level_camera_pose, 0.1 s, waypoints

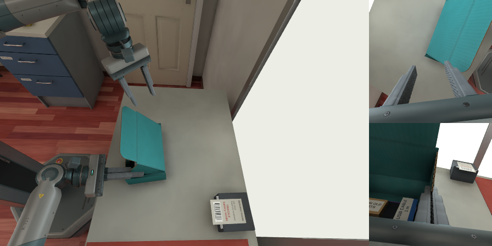R -113 613 188, 95 25 16, 16 0 -99, 2. L -112 456 412, 22 97 -9, -77 12 -62, 63. Base. Camera 713, 7 83 56, 100 -8 0
R472653297595525516516500401002 L472614353522597491423512438063 B500500500

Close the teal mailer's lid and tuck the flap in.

R472654297595526516517500401003 L474614341509599495407507463071
